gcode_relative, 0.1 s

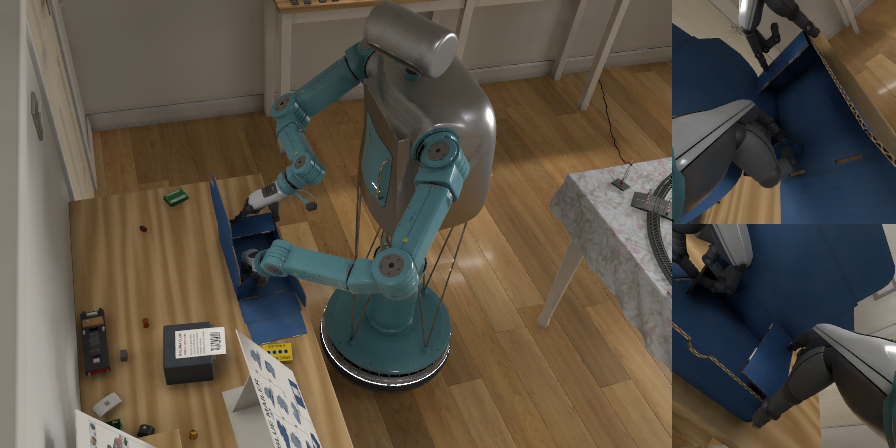R 471 10 74, 17 -18 -97, 98 2 17, 73, tips 15 -13 123, 15 106 123, 6 44 74. L 519 189 32, 11 0 -99, -38 92 -4, 0, tips 19 -36 107, 19 -50 107, 6 -45 62. Base. Camera 744 1349 1453, -25 -66 -71, -96 29 7

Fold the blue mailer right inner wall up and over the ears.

T1 G91 G1 X-0.5 Y1.0 Z-1.3 A-1.1 B1.8 C-0.1 S71.0
T2 G91 G1 X0.0 Y0.0 Z0.0 A0.0 B0.0 C0.0 S0.6
